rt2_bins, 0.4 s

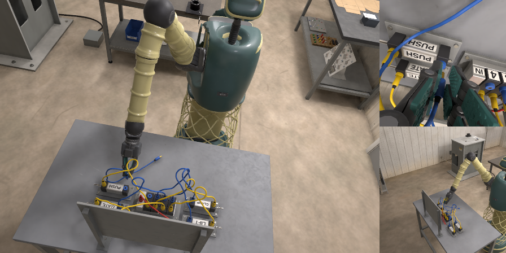R 700 -438 126, 58 -6 -82, 11 99 1, 14. Base. Camera 1301 -244 1299, -61 5 -79, -6 99 11

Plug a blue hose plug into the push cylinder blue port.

0 149 124 137 129 135 132 235 128 128 128
